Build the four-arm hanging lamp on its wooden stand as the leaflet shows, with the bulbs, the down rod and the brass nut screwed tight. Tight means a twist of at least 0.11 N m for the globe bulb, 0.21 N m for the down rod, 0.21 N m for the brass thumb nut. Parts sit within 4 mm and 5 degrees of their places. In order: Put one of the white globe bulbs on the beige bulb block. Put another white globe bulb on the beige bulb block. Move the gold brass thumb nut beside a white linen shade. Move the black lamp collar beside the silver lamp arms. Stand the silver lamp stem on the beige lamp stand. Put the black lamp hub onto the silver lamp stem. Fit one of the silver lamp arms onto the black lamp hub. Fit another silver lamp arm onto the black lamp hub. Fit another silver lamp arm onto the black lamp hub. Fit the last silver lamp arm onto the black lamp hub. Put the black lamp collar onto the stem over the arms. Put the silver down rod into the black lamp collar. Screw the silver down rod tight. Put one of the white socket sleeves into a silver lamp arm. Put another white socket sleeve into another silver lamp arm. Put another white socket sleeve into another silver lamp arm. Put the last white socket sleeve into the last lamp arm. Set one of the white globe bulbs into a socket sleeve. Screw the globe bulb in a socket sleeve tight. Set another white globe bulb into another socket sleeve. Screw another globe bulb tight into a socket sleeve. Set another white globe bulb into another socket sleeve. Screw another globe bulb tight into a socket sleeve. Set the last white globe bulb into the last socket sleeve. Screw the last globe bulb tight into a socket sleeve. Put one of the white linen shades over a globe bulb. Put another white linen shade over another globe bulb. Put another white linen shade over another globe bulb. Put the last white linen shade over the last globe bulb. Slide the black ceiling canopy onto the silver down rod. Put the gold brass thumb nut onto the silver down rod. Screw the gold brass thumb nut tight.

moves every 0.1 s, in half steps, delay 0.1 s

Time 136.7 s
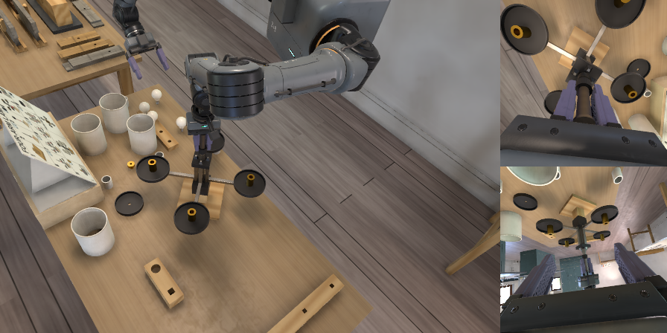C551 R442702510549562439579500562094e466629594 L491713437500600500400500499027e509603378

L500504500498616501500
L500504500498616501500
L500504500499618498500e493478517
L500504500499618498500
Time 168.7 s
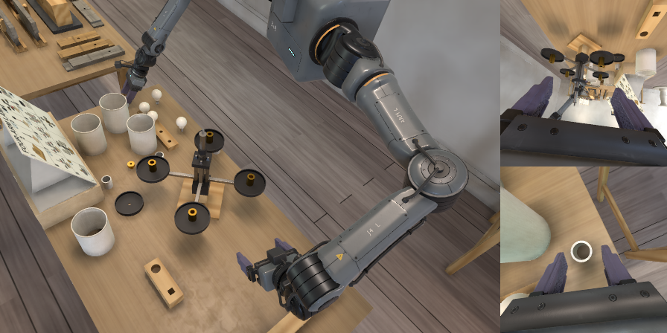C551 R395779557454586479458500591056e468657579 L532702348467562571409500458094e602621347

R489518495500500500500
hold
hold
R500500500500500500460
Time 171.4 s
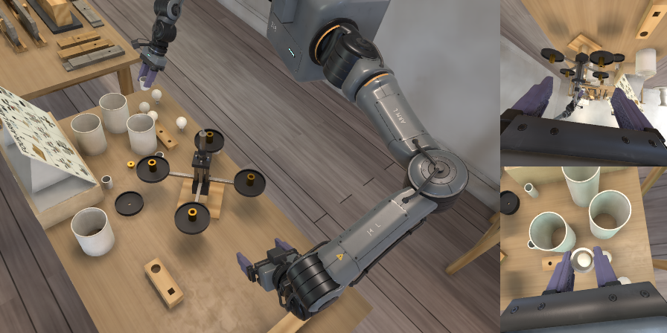C551 R430729524465587464429500571033e477626606 L533702348467562571409500458094e602621347

R559490384500482500500
R558500382499482498500
R554500380499482498500e439516411
R550500381500482500500e440514403
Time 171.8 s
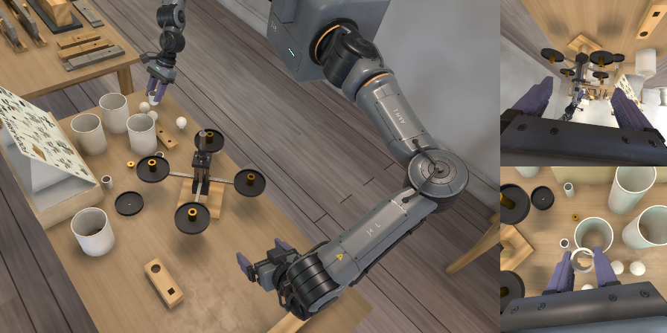C551 R443727498470587460420501560033e464629590 L533702348467562571409500458094e602621347

R539500376500480500500e445514392
R531500375500480500500
R515498373500482500500
R502500373500482500500
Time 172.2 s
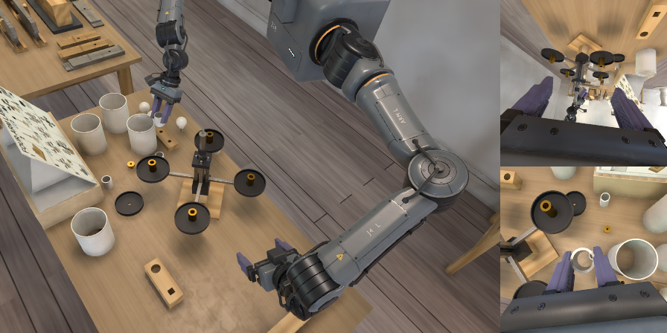C551 R450727471476587456412500548033e453633565 L533702348467562571409500458094e602621347

R494500374500482500500
R491500384500484500500
R491510415500488500500e499508420
R494520450500492500500e503510449
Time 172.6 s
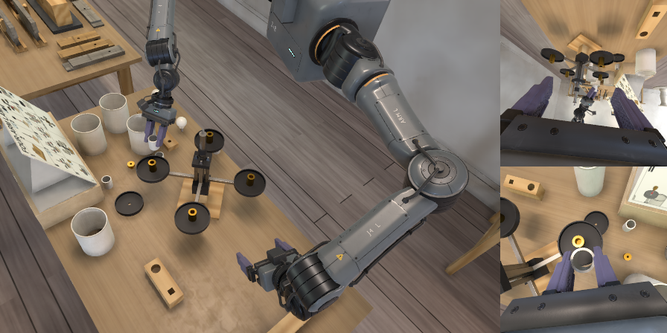C551 R449727444482587453407501536033e451635543 L532702347467562571409500458094e602621347

R498522480e503508476
R499518496e503510493
R500510500e502506499
hold
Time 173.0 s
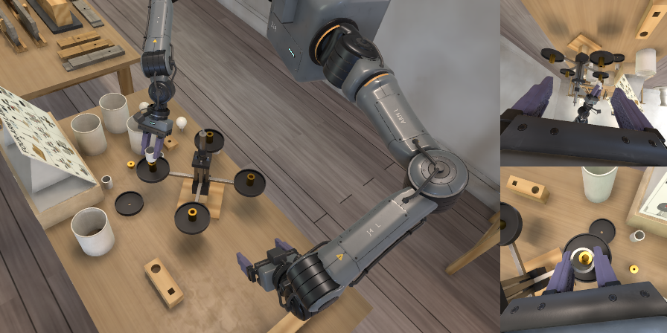C551 R448732440483587453406500534033e452637539 L533702348467562571409500458094e602621347

hold
R500514500
R500526497
R502528499
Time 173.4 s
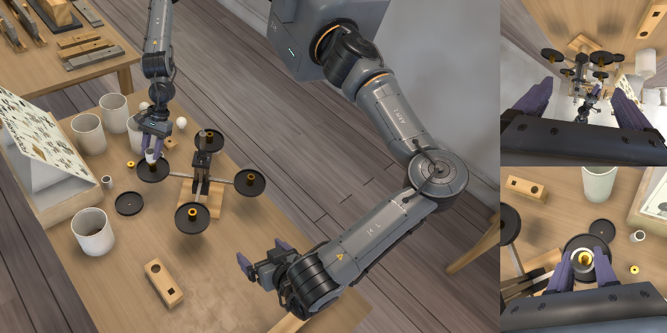C551 R448734440483587453406500534033e452639539 L532702348467562571409500458094e602621347

R500520500498500501500
R498510501
hold
R500500500
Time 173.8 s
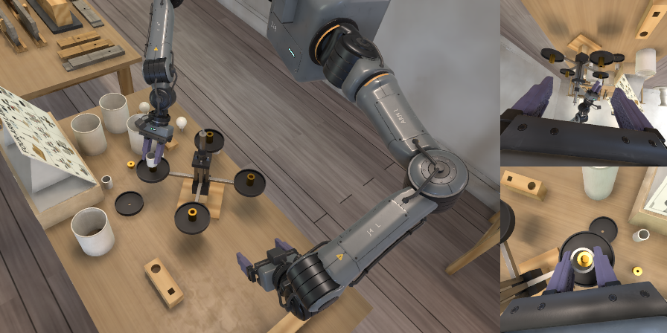C551 R448737440483586453406500534033e453640538 L533702348467562571409500458094e602621347

hold
R500504500
R500522500
R500540500
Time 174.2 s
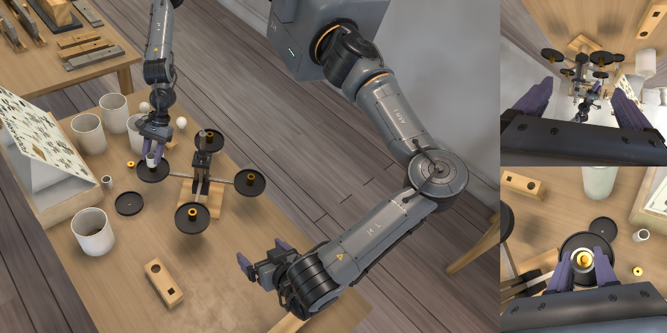C551 R448740440483586453406500534033e453641538 L532702348467562571409500458094e602621347

R502540499
R502528499
R500514500
hold
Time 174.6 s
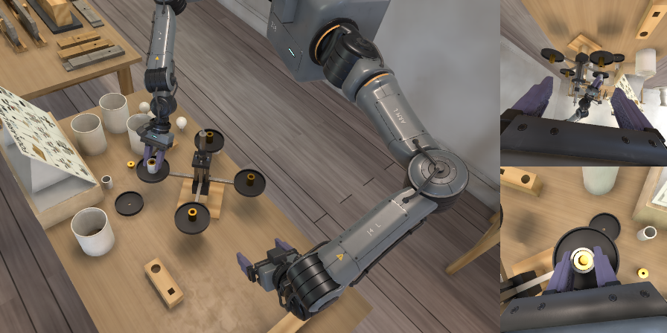C551 R448746439483586452406500534033e454645537 L533702348467562571409500458094e602621347

hold
R501502502500500500520
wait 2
R500500500
hold
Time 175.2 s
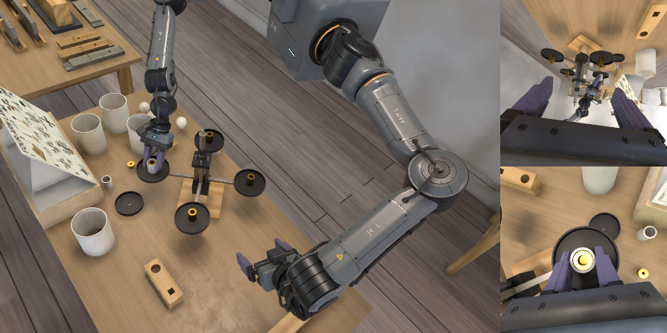C551 R448746440483586452406500534051e454645537 L533702348467562571409500458094e602621347

hold
R500500500
hold
hold
R500472503502498499500
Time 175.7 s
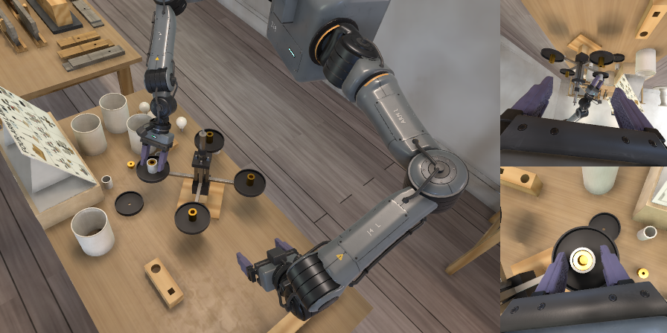C551 R448746439483586452406500534053e454645537 L533702348467562571409500458094e602621347

R500446514503494498503
R496458552512476496500
R495490590524454495500
R495528607532440497500
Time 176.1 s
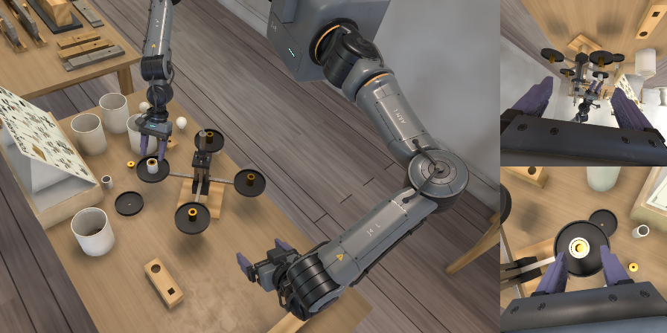C551 R448739450493591459401500516056e451636543 L533702348467562571409500458094e602621347

R496560601534432500500
R497586586534432503500
R494598571532438507500e512536447
R493600562527442510500e519562454
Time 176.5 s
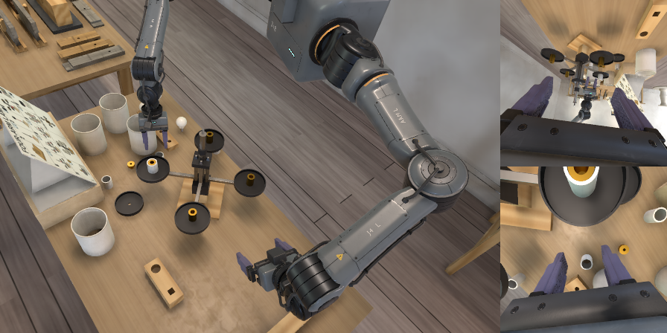C551 R447756469506598483406500467056e452637536 L532702348467562571409500458094e602621347

R495594558525446511500e526568467
R495574545518456512500e522550472
R497552530513470511500
R494526516507484507500
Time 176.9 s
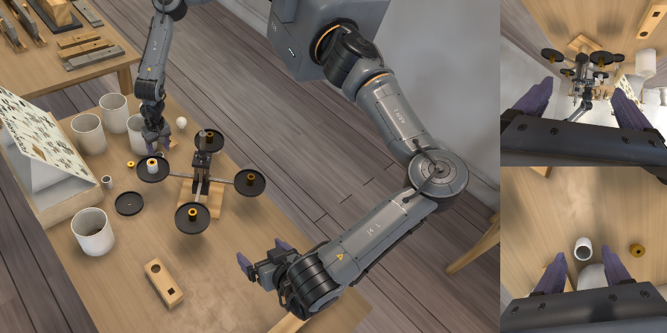C551 R446772480501600499422500438056e456648530 L533702348467562571409500458094e602621347

hold
hold
hold
R502520499
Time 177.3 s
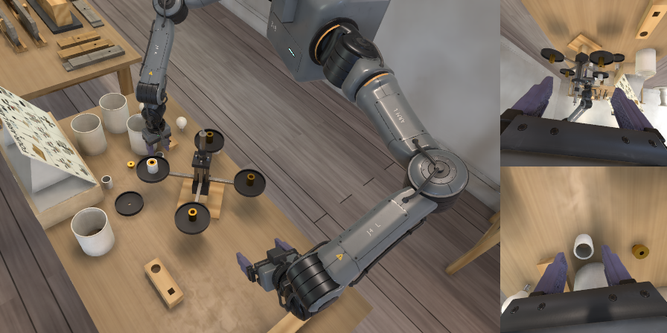C551 R446773480500600500423500436056e457649529 L533702348467562571409500458094e602621347

R503540498
R503544498
R500538500
R500522500
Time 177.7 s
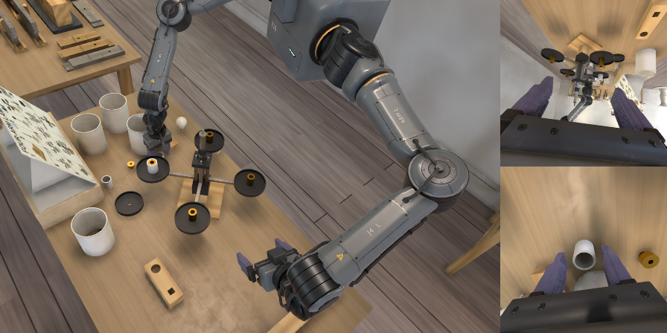C551 R446782480500600500423500436056e460655525 L533702348467562571409500458094e602621347

hold
hold
R497498500500500500460
R499500498500500500460
R500500500500500500460
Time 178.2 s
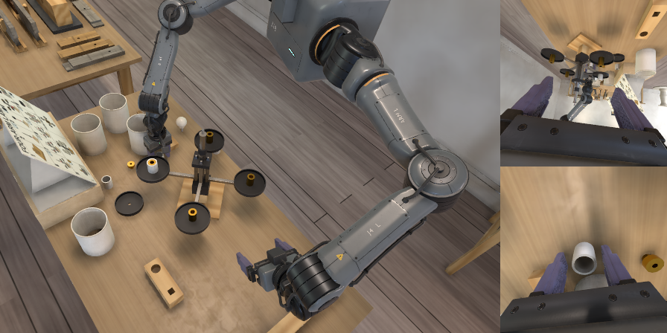C551 R446783480500600500423500436056e461656525 L533702348467562571409500458094e602621347

hold
hold
R500500500500500500460
R500500500500500500466
